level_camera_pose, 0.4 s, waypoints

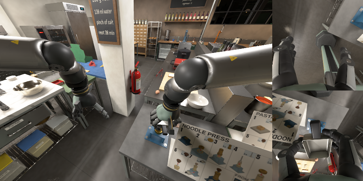R 133 396 262, 2 99 13, -100 1 9, 74, tips 0 -48 145, 23 21 144, 0 44 147, -23 44 147. L -220 371 293, 0 100 0, 100 0 -8, 126, tips 0 76 145, 23 -74 147, 0 -74 147, -23 -74 147. Base. Camera 716, 0 59 81, 100 0 0
R533599316502599513400501509074t500500500i500500500m500500500r500500500 L445593323500600500600500492126t500500500i500500500m500500500r500500500 B500500500

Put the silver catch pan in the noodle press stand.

R523622306504599512404501529059t500531494m500475496r500476496
